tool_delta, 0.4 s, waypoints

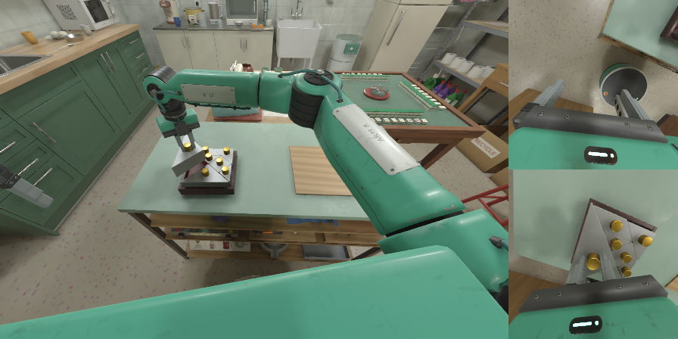R -230 399 446, 0 100 -1, 86 0 52, 25. L -486 304 165, 0 100 0, 99 0 15, 110. Base. Camera 553, 0 76 65, 100 0 0

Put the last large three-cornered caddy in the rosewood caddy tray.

R502497516499501500475 L500500500500500500500
